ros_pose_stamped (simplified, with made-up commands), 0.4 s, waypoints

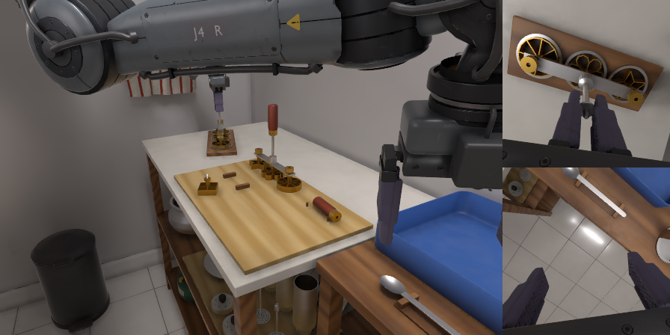R 529 -377 237, 9 13 -99, 96 -28 5, 94. L 230 626 145, 2 2 -100, -22 97 2, 17. Base. Camera 347 -641 417, 0 92 -38, 100 -1 -3
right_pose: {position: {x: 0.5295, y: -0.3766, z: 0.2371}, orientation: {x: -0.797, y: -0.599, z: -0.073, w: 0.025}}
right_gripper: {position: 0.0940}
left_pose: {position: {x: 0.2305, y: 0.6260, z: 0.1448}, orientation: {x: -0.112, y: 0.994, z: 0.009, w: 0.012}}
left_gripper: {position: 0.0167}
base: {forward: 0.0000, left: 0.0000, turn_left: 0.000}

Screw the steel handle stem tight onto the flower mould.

right_pose: {position: {x: 0.5294, y: -0.3773, z: 0.2375}, orientation: {x: -0.797, y: -0.599, z: -0.073, w: 0.024}}
left_pose: {position: {x: 0.2303, y: 0.6251, z: 0.1417}, orientation: {x: 0.329, y: 0.944, z: 0.014, w: 0.006}}
left_gripper: {position: 0.0004}
